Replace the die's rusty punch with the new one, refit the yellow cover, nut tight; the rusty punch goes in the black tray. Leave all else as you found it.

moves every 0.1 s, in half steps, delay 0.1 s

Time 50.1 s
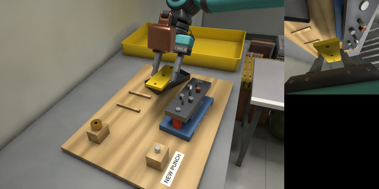C537 R506593380471582451585499448052

R387584553501494502500
R404596546501494502500
R423600536500494500500
R451590523
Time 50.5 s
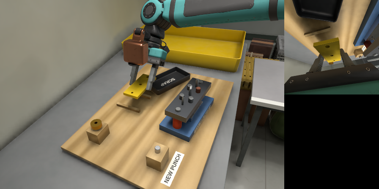C537 R490607387472582450587500451052

R473572513500496500500
R490552506
R498534501
R500518500
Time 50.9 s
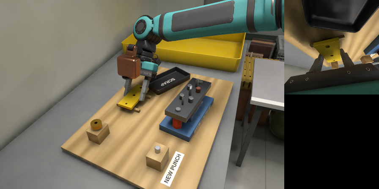C537 R487617389473582450588500453052

hold
hold
R502498499
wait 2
R502500499500500500512
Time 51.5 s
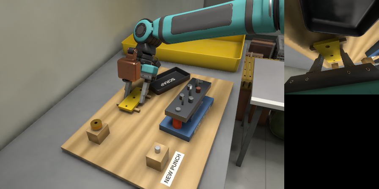C537 R487619389473582450588500453052

hold
hold
hold
hold
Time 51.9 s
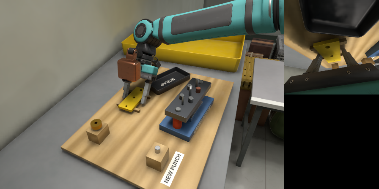C537 R487619389473582450588500453064

hold
R502482499
R502466499
R504450498502506499500
R507444496504512498500
R514446492507524496500
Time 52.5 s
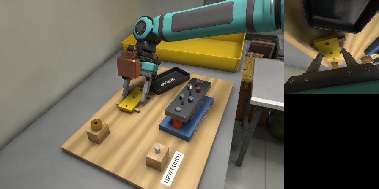C537 R487614389473582450587500451064

R522450490510534494500
R531452486514542492500
R536454485515546490500
R539458483513550488500
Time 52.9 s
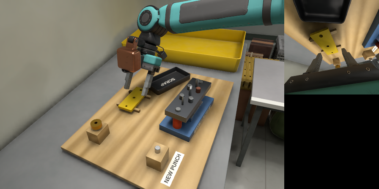C537 R490607388468586460578500437064

R542460482512550487500
R545462481511552486500
R547462480512550487500
R547462481512552484500
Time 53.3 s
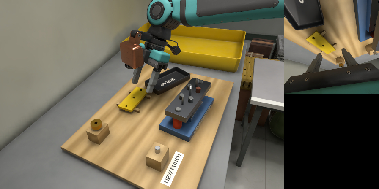C537 R496601385465590474558499419064

R548464482511550483500
R549466479508552482500
R548466479506550483500
R549466479505552483500
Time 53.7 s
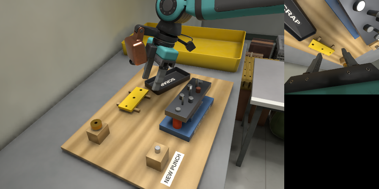C537 R503596382469594488534500406064

R551468479506550483500
R551468478504550483500
R551468477502550480500
R551470480500552480500
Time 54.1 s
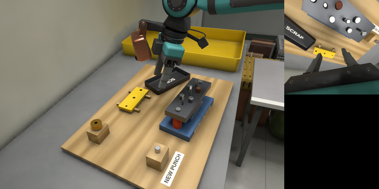C537 R511592379476597498508500400064

R551470478499552480500
R553472477498552482500
R554472477496550482500
R555476477495550483500
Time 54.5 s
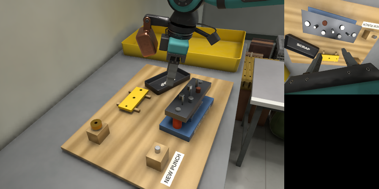C537 R518587375486599503480500402064

R554478477493550481500
R551484476495546483500
R547490478494542485500
R540502482495532489500
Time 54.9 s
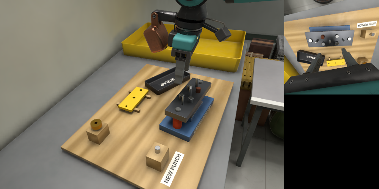C537 R526585372496600502456500410064

R531512486496522493500
R520514491497512495500
hold
hold
